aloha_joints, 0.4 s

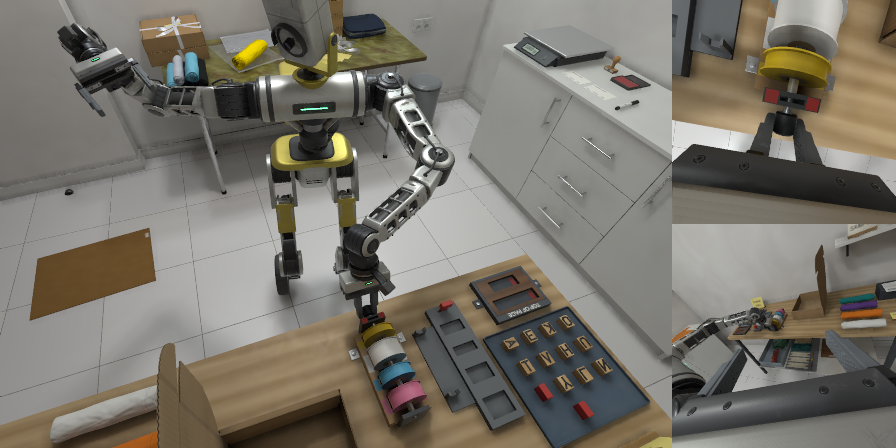R joints 117 127 -58 110 -35 87 -21, 200 -430 428, 77 56 -29, 55 -82 -13, 110. L joints 82 14 -91 67 -113 76 67, 594 73 47, 31 6 -95, 20 -98 0, 27. Torso joints 364. Base. Camera 1001 -72 854, -65 10 -75, 14 99 1
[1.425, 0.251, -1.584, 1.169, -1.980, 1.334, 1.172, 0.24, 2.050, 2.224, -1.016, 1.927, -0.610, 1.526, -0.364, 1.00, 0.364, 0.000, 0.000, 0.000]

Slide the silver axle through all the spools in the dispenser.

[1.426, 0.240, -1.582, 1.130, -1.979, 1.323, 1.145, 0.00, 2.050, 2.224, -1.016, 1.926, -0.609, 1.526, -0.364, 1.00, 0.365, 0.000, 0.000, 0.000]
